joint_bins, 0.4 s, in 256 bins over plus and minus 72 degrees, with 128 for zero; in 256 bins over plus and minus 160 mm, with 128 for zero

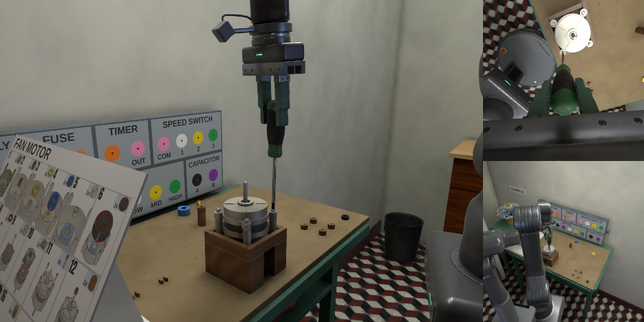R joints -19 15 93 -3 75 141, 442 50 312, -3 -7 -100, 86 -52 1, 32. Torso joints 503. Base. Camera 243 608 381, 41 -88 -24, -91 -42 -1

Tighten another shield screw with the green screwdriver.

128 126 128 127 129 106 55 128 128 128 128
